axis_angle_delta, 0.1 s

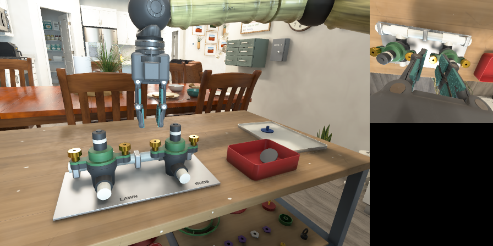R 663 225 960, 0 1 -100, -35 -94 -1, 31. Camera 221 424 1105, 79 -53 -31, -55 -83 4

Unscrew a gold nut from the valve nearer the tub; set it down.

position: -0.2 -1.1 -1.6; rotation: -0.16 0.06 -0.98 3.8
